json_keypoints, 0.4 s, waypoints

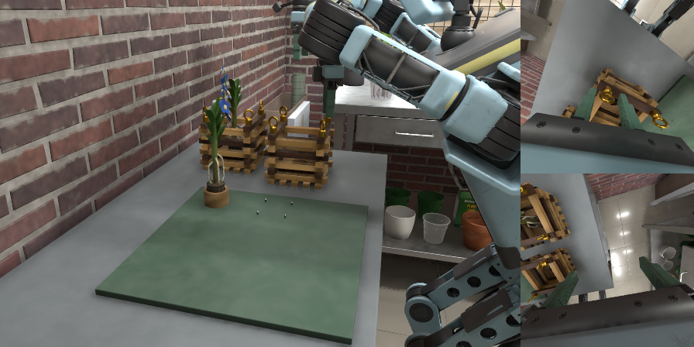R 533 -284 287, 0 0 -100, 0 -100 0, 110. L 412 -68 167, 0 0 -100, -32 95 0, 39. Base. Camera 253 1066 433, 27 -89 -36, -96 -29 0
{"right": {"points": [533.4, -283.8, 406.9, 533.5, -218.8, 286.9, 533.4, -348.8, 286.9]}, "left": {"points": [411.6, -69.1, 287.1, 402.3, -40.3, 167.2, 421.1, -96.7, 167.0]}, "base": [0.0, 0.0, 0.000]}

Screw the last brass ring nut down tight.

{"right": {"points": [533.5, -283.8, 406.7, 533.6, -218.8, 286.7, 533.6, -348.8, 286.7]}, "left": {"points": [410.5, -69.6, 287.9, 388.7, -62.0, 167.9, 433.2, -75.1, 167.9]}, "base": [0.0, -0.1, 0.000]}
